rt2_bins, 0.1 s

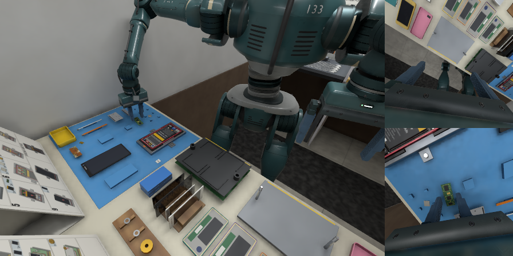R 213 -497 34, 0 0 -100, 87 -49 0, 34. L 386 158 272, 0 0 -100, 0 -100 0, 110. Base. Camera 763 -2 532, -73 -29 -62, -40 92 3

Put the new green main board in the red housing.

0 128 128 123 128 128 128 176 128 128 128 128 128 128 0 128 128 128
